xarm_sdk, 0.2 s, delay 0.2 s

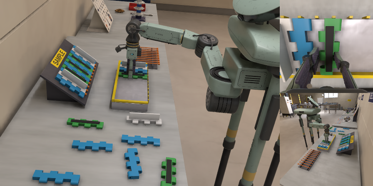R 589 -453 60, 0 0 -100, 0 100 0, 41. Base. Camera 572 1105 769, -2 -88 -47, -100 -1 7
arm.set_servo_cartesian([589.1, -452.8, 60.2, -180.0, 0.2, 179.9])
arm.set_gripper_position(289)
base.move(0.0, 0.0, 0.0)

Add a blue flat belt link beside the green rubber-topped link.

arm.set_servo_cartesian([590.3, -447.3, 95.9, -180.0, 0.2, 179.9])
base.move(0.0, -0.2, 0.0)
